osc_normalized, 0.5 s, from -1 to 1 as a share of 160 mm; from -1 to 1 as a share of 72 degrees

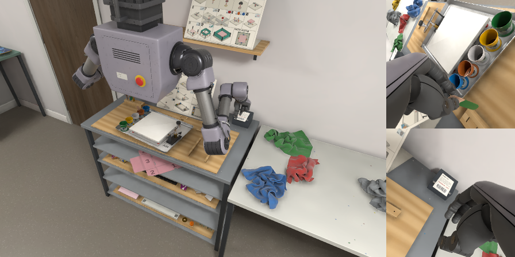R 379 -327 253, -9 0 -100, 100 -1 -9, 31, tips 15 24 124, 22 69 125, 5 70 125, -11 40 66, -27 38 59. L 404 447 179, 28 13 -95, 23 95 20, 0, tips 15 -39 124, 21 -52 125, 5 -51 125, -12 -42 56, -28 -39 51. Base. Camera -744 -595 1019, 71 34 -61, 45 -89 2

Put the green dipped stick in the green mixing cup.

[0.000, 0.000, 0.000, 0.000, 0.000, 0.000, 0.34, 0.000, 0.000, 0.000, 0.000, 0.000, 0.000, 0.000, 0.000, 0.000, 0.000, 0.000, 0.000, 0.000, 0.000, 0.000, -0.637, -0.246, 0.071, -0.022, 0.010, -0.241, 1.00, 0.000, 0.000, 0.000, 0.000, 0.000, 0.000, 0.000, 0.000, 0.000, 0.000, 0.000, 0.000, 0.000, 0.000, 0.000, 0.000, 0.000, 0.000]
